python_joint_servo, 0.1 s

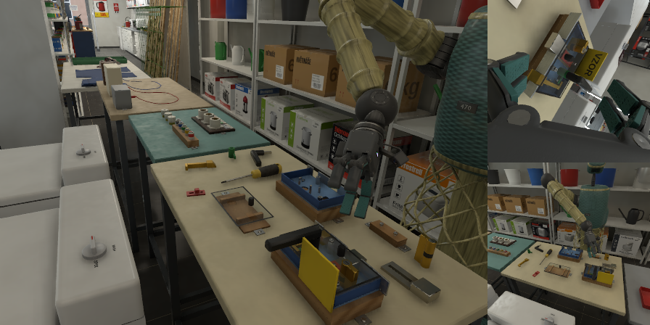R joints 118 9 49 104 40 31 17, 802 200 128, 61 46 -64, 58 28 76, 112. Torso joints 638. Camera 1216 625 452, -38 -83 -40, -91 41 2
arm.servo_j([2.065, 0.157, 0.863, 1.822, 0.699, 0.533, 0.292])
arm.gripper.move(0.112)
torso.move(0.638)

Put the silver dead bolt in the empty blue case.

arm.servo_j([1.992, 0.124, 0.932, 1.761, 0.893, 0.740, 0.212])
torso.move(0.637)
